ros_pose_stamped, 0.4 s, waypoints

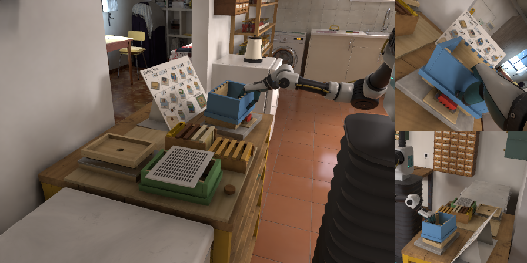R 516 -459 107, 27 -4 -96, 96 3 27, 8, tips 15 34 124, 21 58 125, 4 56 125, -12 54 122, -28 55 110. Base. Camera 277 833 572, 31 -85 -42, -94 -35 1
pose: {position: {x: 0.5155, y: -0.4592, z: 0.1073}, orientation: {x: 0.693, y: 0.708, z: 0.082, w: 0.113}}
gripper: {position: 0.0084}
thumb: {thumb_x: 0.0149, thumb_y: 0.0339, thumb_z: 0.1239}
index: {index_x: 0.0209, index_y: 0.0583, index_z: 0.1249}
middle: {middle_x: 0.0044, middle_y: 0.0562, middle_z: 0.1251}
ring: {ring_x: -0.0115, ring_y: 0.0544, ring_z: 0.1217}
little: {little_x: -0.0285, little_y: 0.0548, little_z: 0.1095}
base: {forward: 0.0000, left: 0.0000, turn_left: 0.000}

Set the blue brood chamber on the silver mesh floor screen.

pose: {position: {x: 0.5213, y: -0.4659, z: 0.1028}, orientation: {x: 0.692, y: 0.707, z: 0.085, w: 0.116}}
gripper: {position: 0.0000}
thumb: {thumb_x: 0.0155, thumb_y: 0.0639, thumb_z: 0.1101}
index: {index_x: 0.0202, index_y: 0.0433, index_z: 0.1187}
middle: {middle_x: 0.0047, middle_y: 0.0479, middle_z: 0.1210}
ring: {ring_x: -0.0107, ring_y: 0.0493, ring_z: 0.1195}
little: {little_x: -0.0284, little_y: 0.0541, little_z: 0.1093}
base: {forward: -0.0001, left: -0.0002, turn_left: 0.000}
